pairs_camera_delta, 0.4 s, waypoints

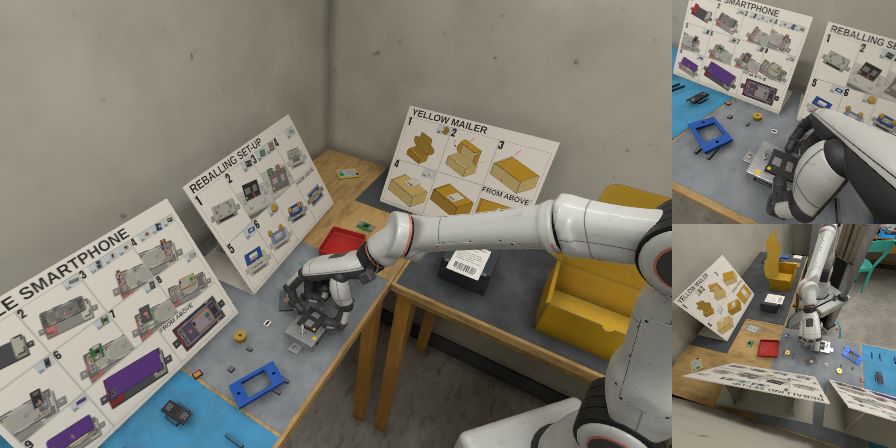R -51 213 890, -23 91 36, -86 -36 37, 28, tips 24 33 155, 24 100 157, 9 63 90, -14 60 80, -32 59 73. Camera 752, 2 -77 -63

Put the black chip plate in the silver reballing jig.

position x=+0 y=-17 z=-11 rotation rx=+0.2 ry=+0.0 rz=-0.1 grip=-11 thumb thumb_x=+1 thumb_y=+10 thumb_z=+0 index index_x=+1 index_y=-8 index_z=+0 middle middle_x=-1 middle_y=-1 middle_z=+15 ring ring_x=+0 ring_y=-3 ring_z=+14 little little_x=+2 little_y=-3 little_z=+12
